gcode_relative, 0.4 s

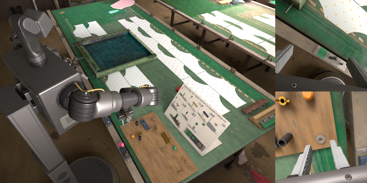R 401 -113 829, 0 0 -100, -96 30 0, 37. L 429 427 939, 50 -18 -85, 0 -98 20, 110. Base. Camera -140 -758 1960, 51 50 -70, 69 -72 -1

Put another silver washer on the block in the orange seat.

T1 G91 G1 X3.1 Y1.7 Z-38.4
